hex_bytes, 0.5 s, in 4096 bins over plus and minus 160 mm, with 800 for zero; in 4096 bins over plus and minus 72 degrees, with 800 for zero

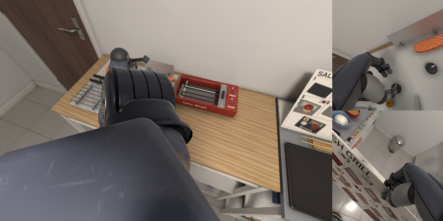R 462 311 -318, -19 98 8, 89 21 -40, 0, tips 15 39 124, 21 54 125, 4 50 126, -12 47 122, -27 50 109. L -176 573 617, -1 100 0, 4 0 -100, 33, tips 15 -23 124, 24 -70 125, 7 -70 125, -10 -40 66, -21 -39 59. Base. Head 73 56. Camera 695, 0 83 56, 100 0 0

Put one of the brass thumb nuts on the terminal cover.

800800800800800800FFF8008008008008008008008008008008008008008008002C8A9F7FD80680499EA8B800800800800800800800800800800800800800800800800800800800800
